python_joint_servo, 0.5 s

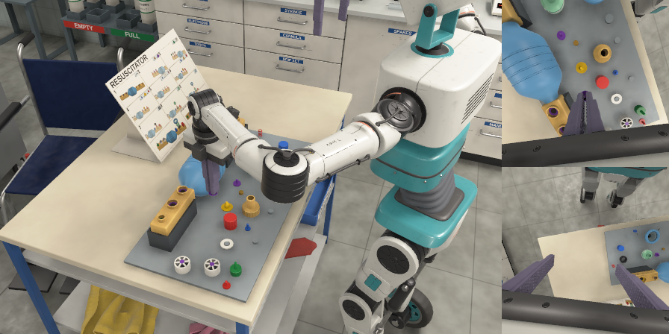R joints 141 23 -111 83 -45 98 -126, 426 -111 383, 0 0 -100, 0 100 0, 128. L joints 114 82 -112 102 -86 91 -69, 398 461 131, 0 -1 -100, -100 -3 1, 5. Torso joints 400. Base. Camera -293 1119 984, 50 -59 -64, -77 -64 -1
right.servo_j([2.454, 0.394, -1.939, 1.442, -0.785, 1.708, -2.191])
right.gripper.move(0.128)
left.servo_j([1.995, 1.430, -1.961, 1.781, -1.496, 1.589, -1.202])
left.gripper.move(0.005)
torso.move(0.400)
base.move(0.000, 0.000, 0.000)

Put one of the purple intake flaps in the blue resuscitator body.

left.servo_j([1.916, 1.271, -1.935, 1.314, -1.466, 1.563, -1.518])
left.gripper.move(0.006)
